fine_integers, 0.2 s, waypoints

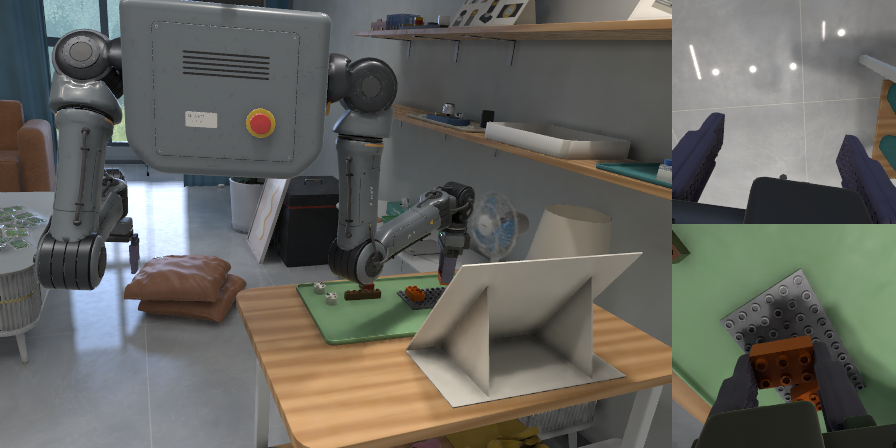R 243 -534 74, 0 0 -100, -99 15 0, 47. L 249 303 65, 0 0 -100, 0 -100 0, 94. Base. Camera -943 -84 591, 94 -12 -31, -10 -99 8
24255,-53399,7352,20417,-23813,4,4662,24910,30270,6527,-31407,0,10,9400,0,0,0

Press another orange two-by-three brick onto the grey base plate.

24066,-50363,6352,23189,-21285,-65,3697,24911,30243,6524,-31416,0,1,9400,2,3,3
